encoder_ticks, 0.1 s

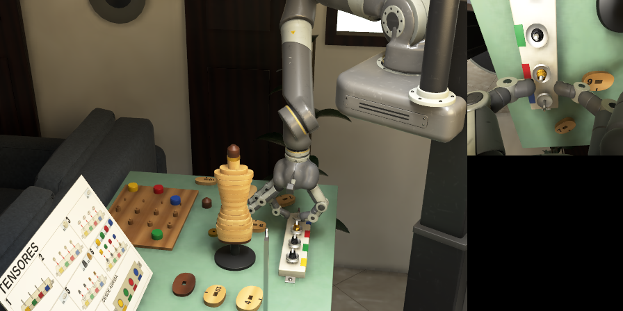R joints 23 84 36 138 64 -61 -58, 273 121 66, 0 0 -100, 93 37 0, 25, tips 0 -26 158, 30 124 158, 0 23 160, -30 125 157. Torso joints 970. Base. Camera -520 1336 981, 56 -69 -45, -78 -63 -1
2315,3003,2457,3621,2774,1357,1385,25,0,-26,158,30,124,158,0,23,160,-30,125,157,970,0,0,2048

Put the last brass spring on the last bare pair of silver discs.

2331,2953,2469,3604,2816,1413,1294,26,0,-26,158,30,124,158,0,23,160,-30,125,157,971,0,0,2048
